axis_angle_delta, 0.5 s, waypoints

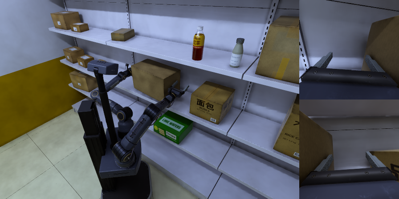R 571 280 1130, 72 58 38, 62 -78 2, 106. L 221 712 1113, 78 63 0, 63 -78 -1, 106. Camera 230 -1009 1880, 4 83 -56, 100 -8 -5

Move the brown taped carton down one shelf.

right position: -0.8 6.3 -2.2; rotation: 0.08 0.12 0.99 5.9; gripper: 11.0
left position: -3.2 0.5 -2.1; rotation: -0.06 -0.06 1.00 5.5; gripper: 11.0
